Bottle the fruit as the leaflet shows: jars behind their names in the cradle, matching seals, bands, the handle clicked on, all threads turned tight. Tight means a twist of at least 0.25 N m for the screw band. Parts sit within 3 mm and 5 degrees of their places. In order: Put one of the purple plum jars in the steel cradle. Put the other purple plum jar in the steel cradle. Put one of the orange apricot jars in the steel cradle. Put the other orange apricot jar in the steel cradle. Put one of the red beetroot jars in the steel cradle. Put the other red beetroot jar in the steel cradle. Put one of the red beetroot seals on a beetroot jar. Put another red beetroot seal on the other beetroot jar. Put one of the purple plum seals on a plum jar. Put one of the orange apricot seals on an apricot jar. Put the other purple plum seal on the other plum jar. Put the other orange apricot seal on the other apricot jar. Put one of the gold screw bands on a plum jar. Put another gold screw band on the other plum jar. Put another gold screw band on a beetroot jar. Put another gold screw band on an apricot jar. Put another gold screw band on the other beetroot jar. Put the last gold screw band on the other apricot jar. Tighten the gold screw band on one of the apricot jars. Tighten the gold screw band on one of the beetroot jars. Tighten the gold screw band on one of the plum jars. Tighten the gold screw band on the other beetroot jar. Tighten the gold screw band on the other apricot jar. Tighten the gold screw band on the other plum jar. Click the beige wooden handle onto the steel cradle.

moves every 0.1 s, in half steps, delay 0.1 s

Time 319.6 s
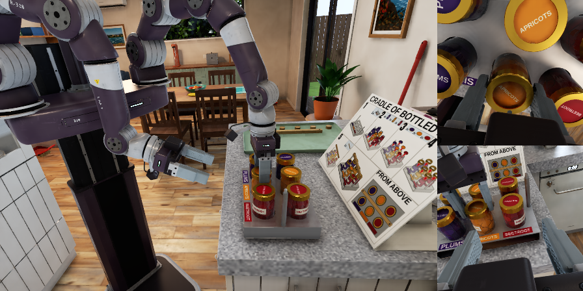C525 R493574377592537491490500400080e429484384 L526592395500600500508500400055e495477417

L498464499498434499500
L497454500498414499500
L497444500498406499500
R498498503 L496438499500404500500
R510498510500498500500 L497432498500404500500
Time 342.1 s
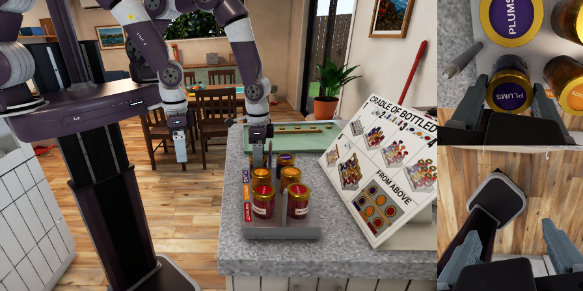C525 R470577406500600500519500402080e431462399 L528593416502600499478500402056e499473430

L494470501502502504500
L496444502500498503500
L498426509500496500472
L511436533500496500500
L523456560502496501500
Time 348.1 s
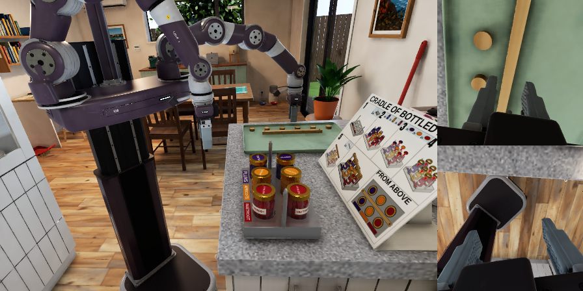C525 R487577424500600500519500402080e447462417 L584601524500600500494500400034e531502504

L497558500
L496546499
L497532500
L498520499
L497510498500500500475
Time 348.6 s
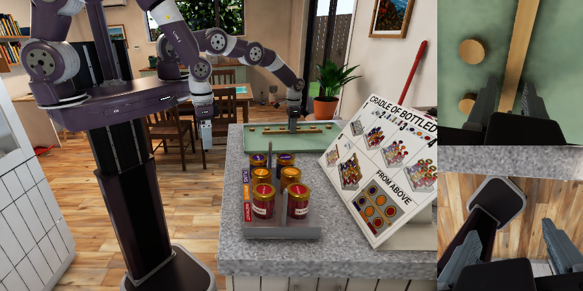C525 R487577424500600500519500402080e447462417 L584614524500600500494500400034e531517504

L496502499500502500500
hold
hold
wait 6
R477498478 L496484499
R455498457 L496470499501502498500
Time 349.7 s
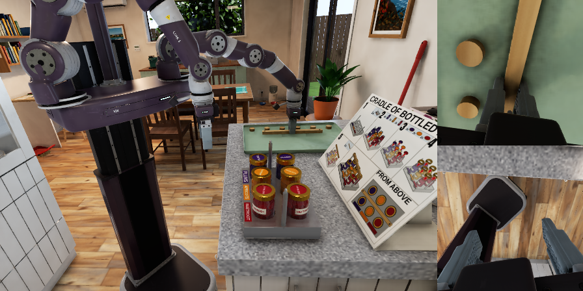C525 R487577424500600500519500402080e447462417 L584615524500600500493500400017e530519504

R447498448 L494444498501508498500
R450498450 L494420498500514500500
R468498469 L496400499499520502500
L497392500499526502500
R497500500 L497390500499528502500
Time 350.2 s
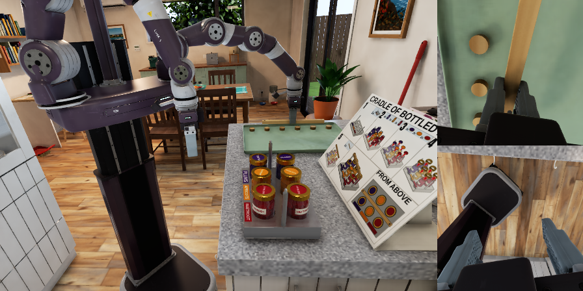C525 R477576413500600501518501402080e442458410 L584599524501600500483501402017e530501504

L494392495500530503500
R496498499 L484418468500530503500
L473450435499528502500
L464476411499528502500
L459490397499530502500
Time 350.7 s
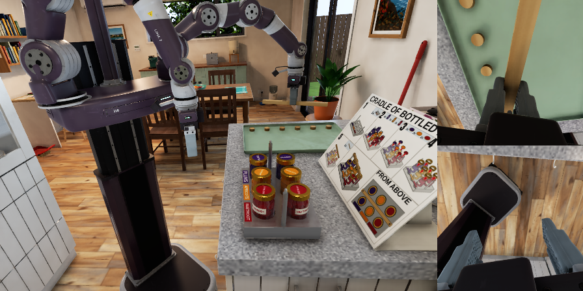C525 R477576413500600500519500402080e442458411 L582576518501600500457501410017e526479499

L459496395499530502500
L459498395499528502500
L459498395499528502500
L457498393499530502500
L457498393499530502500
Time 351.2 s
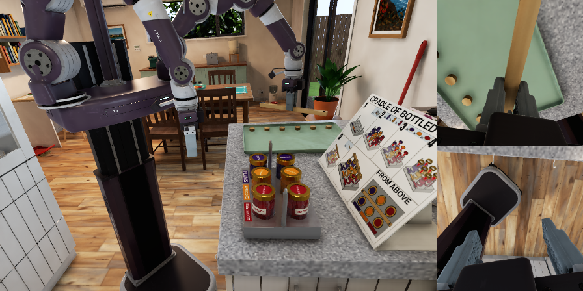C525 R477577413500600500519500402080e442458411 L571575489501600501434501425017e522468484

L457498393499530502500
L459496395498528499500
L459498395498528499500
L457498393499530502500
L456498395499530502500
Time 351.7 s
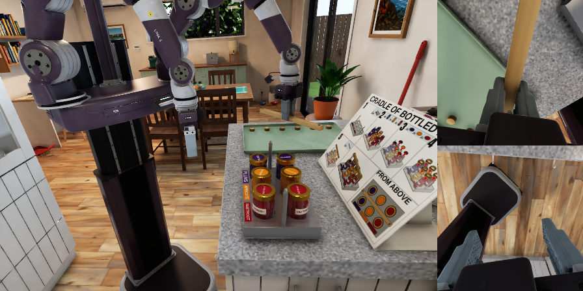C525 R477576413500600500519500402080e442458411 L560575461501600501416502446017e517463467

L459496395499528502500
L457498393499528502500
L458498392497530500500
L459498395497530500500
L459498395499528502500
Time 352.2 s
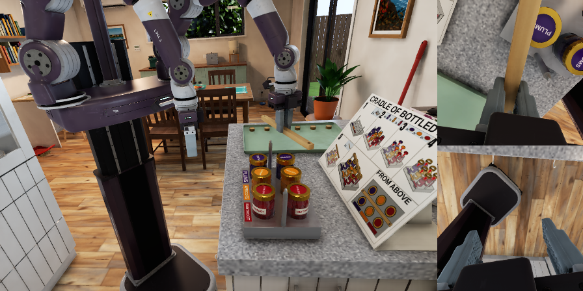C525 R477576413500600500519500402080e442458411 L550575432501600501404501471017e511462450

L457498393499528502500
L457498393497530500500
L460498396497528500500
L464498414500524500500
L472498434498518499500
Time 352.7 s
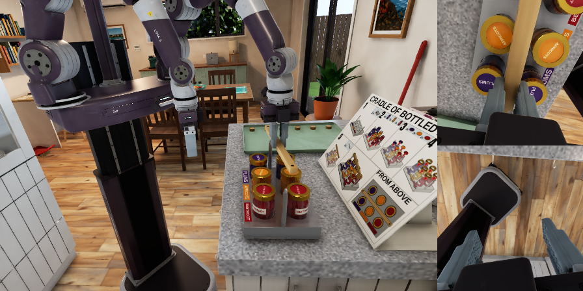C525 R477576413500600500519500402080e442458411 L539575404500600501400500498017e504465434

L483498462497510500500
hold
hold
hold
hold
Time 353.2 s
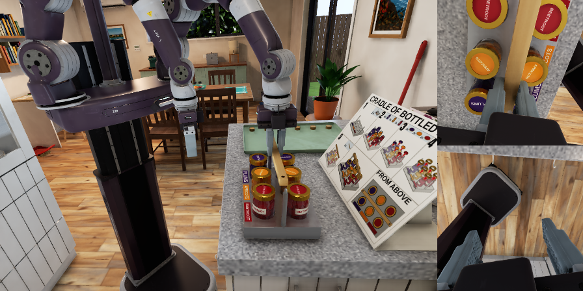C525 R476576413500600500519500402080e442458411 L535575395500600500400500507017e502467430

hold
L498498499
R500500500
hold
hold
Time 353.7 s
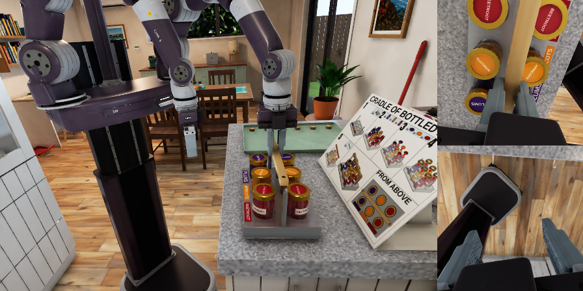C525 R477577413500600500519500402080e443459411 L536575395500600500400500507017e502467430

L497498500
hold
L497502500
L502506501
L503510502
L502512504500498500500
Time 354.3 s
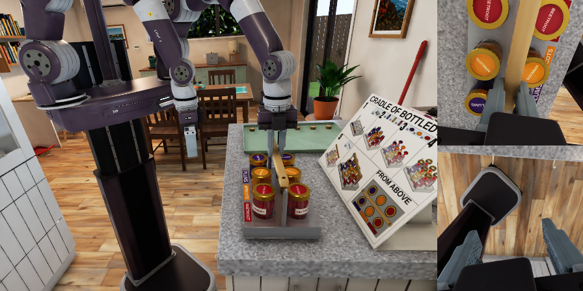C525 R477577413500600500519500402080e443459411 L536576395500600500400500507017e502468429

L500512503
R497498500 L497508500
L496504499
L497500498
L496500495
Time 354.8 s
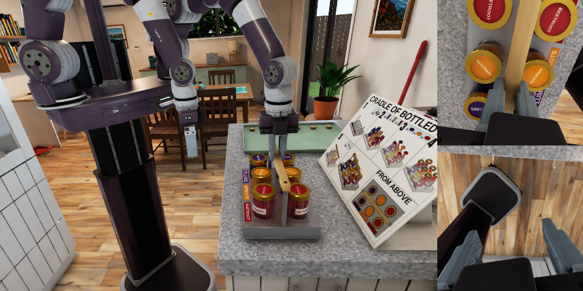C525 R477577413500600500519500402080e443459411 L537579395500600500400500506017e503470429

L496500495
hold
L497500498
L497502500
L497504500
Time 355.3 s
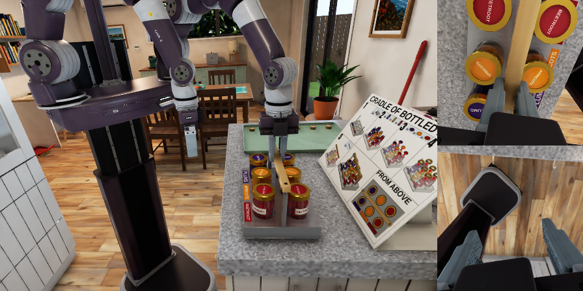C525 R477577413500600500519500402080e443459411 L537579394500600500400500506017e503471428

L497506500
hold
hold
hold
hold
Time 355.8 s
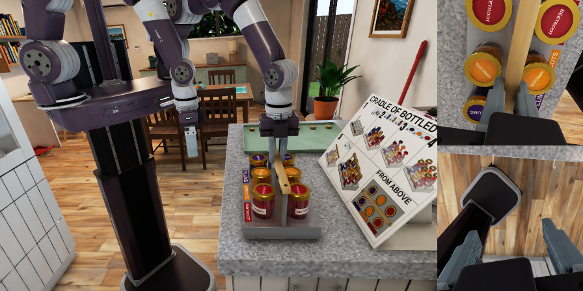C525 R477577413500600500519500402080e443459411 L537580394500600500400500506017e504472428

L497500500
L497504500
L497510500
L497514500
L497516500
L496522499
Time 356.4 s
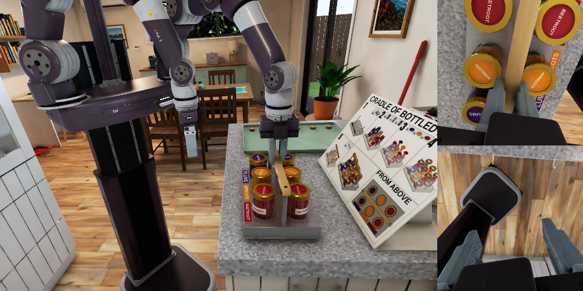C525 R477577413500600500519500402080e443459411 L537582394500600500400500506017e504473428

L497526500
L496528499
hold
hold
hold
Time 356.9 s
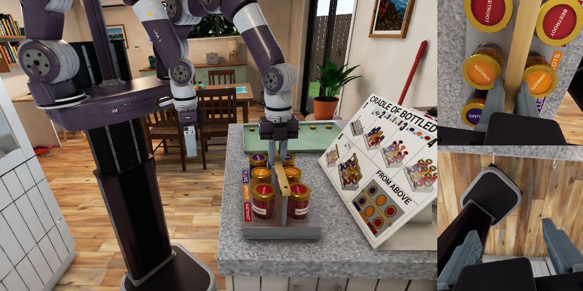C525 R476577413500600500519500402080e443459411 L537583394501600499400501506017e505474428

hold
L497518500
L497512500
L497506500
L497498500
L497496500
L497494500
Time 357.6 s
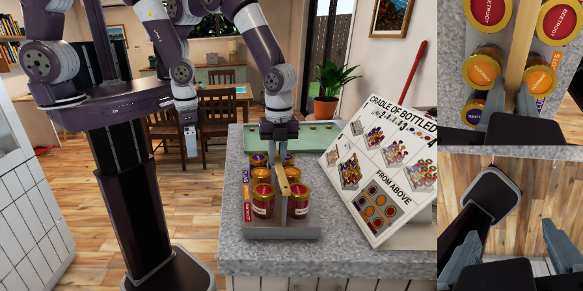C525 R477577413500600500519500402080e443459411 L537583394500600500400500506017e505473428

hold
hold
L497494500501502498517
hold
hold
L496496502
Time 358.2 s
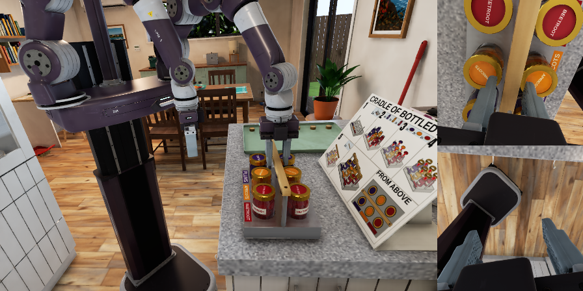C525 R477576413500600500519500402080e443458411 L537582394501600500400501507034e504473428

L497486500
L495472504
L481454516
L466438532500500500526
L450432550
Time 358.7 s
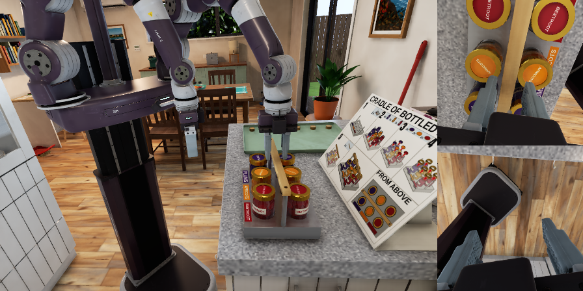C525 R477577413500600500519500402080e443459411 L536576396501600500400501507034e502467430

L440430560
L435432564
L436434562
L447448551503498502500
L463464537
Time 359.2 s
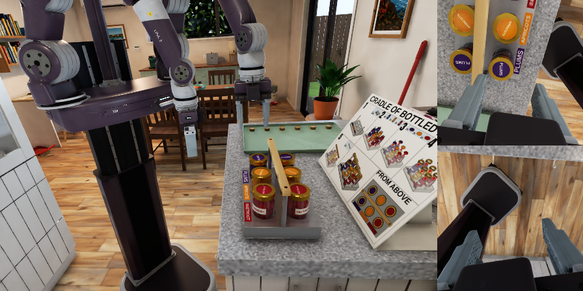C525 R477577413500600500519500402080e443459411 L521558411502600499400502507060e489447444

L480480520
hold
hold
hold
hold
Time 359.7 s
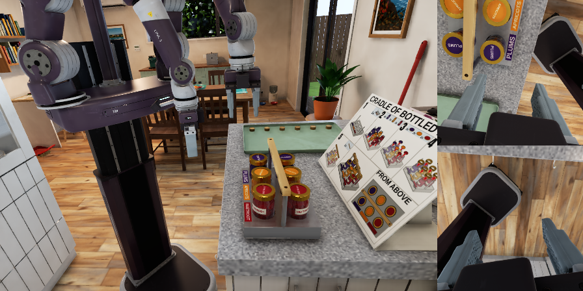C525 R477577413500600500519500402080e443459411 L516553416501600500400501506060e484443448

hold
hold
hold
hold
hold
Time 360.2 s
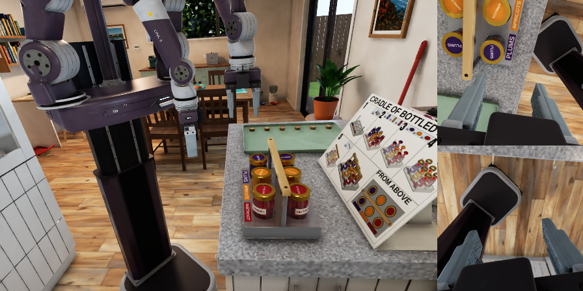C525 R477577413500600500519500402080e443459411 L516553416500600501400500506060e484443448

hold
hold
hold
hold
hold
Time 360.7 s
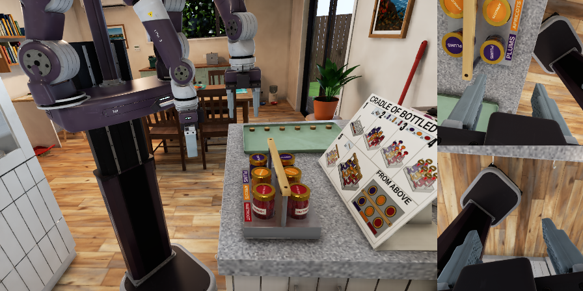C525 R477577413500600500519500402080e443459411 L516553416500600501400500506060e484443448

done
